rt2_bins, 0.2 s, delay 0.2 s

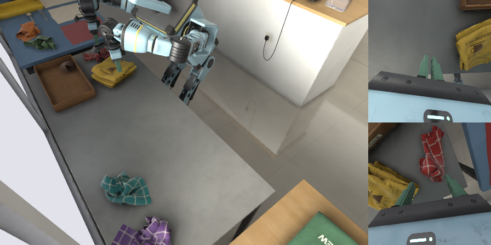R 416 -301 143, 1 -2 -100, -47 -88 1, 77. L 541 141 221, 0 0 -100, -42 -91 0, 8. Base. Camera 1006 1057 954, -46 -46 -76, -71 71 0

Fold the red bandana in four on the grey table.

0 114 130 120 128 128 104 91 128 128 128 128 128 128 234 128 128 128
